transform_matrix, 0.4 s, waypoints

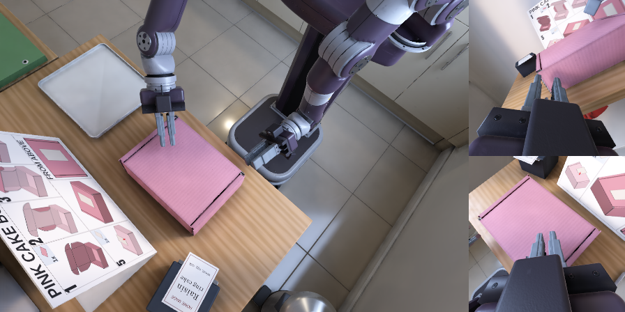R 619 -64 128, 44 55 -71, 81 -59 5, 12. L 485 111 67, 100 -9 -2, -8 -77 -63, 22. Base. Camera 794 222 782, -36 -20 -91, -67 73 11
right matrix: 0.386 0.809 0.443 0.619 0.597 -0.585 0.549 -0.064 0.703 0.053 -0.709 0.128; gripper: 0.012
left matrix: -0.047 -0.082 0.995 0.485 -0.633 -0.769 -0.094 0.111 0.773 -0.634 -0.016 0.067; gripper: 0.022
base: 0.000 0.000 0.000

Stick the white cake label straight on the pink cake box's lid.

right matrix: 0.555 0.622 0.552 0.680 0.440 -0.783 0.439 -0.084 0.706 -0.001 -0.709 0.131; gripper: 0.000
left matrix: -0.023 -0.027 0.999 0.517 -0.945 -0.324 -0.031 0.177 0.325 -0.946 -0.018 0.082; gripper: 0.026
